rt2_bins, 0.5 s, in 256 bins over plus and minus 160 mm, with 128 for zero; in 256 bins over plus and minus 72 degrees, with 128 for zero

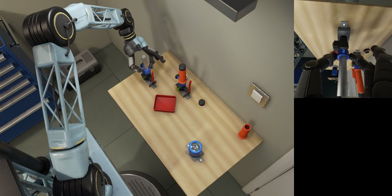R 581 389 975, 0 -50 -87, 100 -1 1, 32, tips 0 -29 175, 30 93 177, 0 27 178, -30 92 177. Camera 238 -302 2019, 20 45 -87, 79 -60 -13

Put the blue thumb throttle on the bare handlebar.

0 128 129 122 128 128 127 227 128 127 129 128 129 127 128 130 129 128 130 127
